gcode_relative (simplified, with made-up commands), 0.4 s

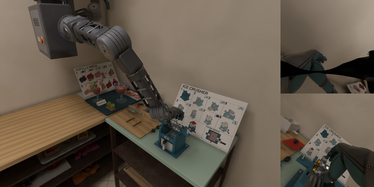R 375 -639 1018, 35 2 -94, 93 13 35, 52, tips 15 13 125, 21 80 125, 4 80 125, -12 81 121. L 532 393 1635, 0 0 -100, -100 0 0, 96, tips 15 12 123, 21 -106 124, 4 -106 125, -13 -107 122. Base. Camera -262 -1113 1551, 57 70 -42, 77 -63 0

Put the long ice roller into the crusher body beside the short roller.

T1 G91 G1 X-2.5 Y77.8 Z30.0 A0.7 B-0.9 C-0.4 S52.4
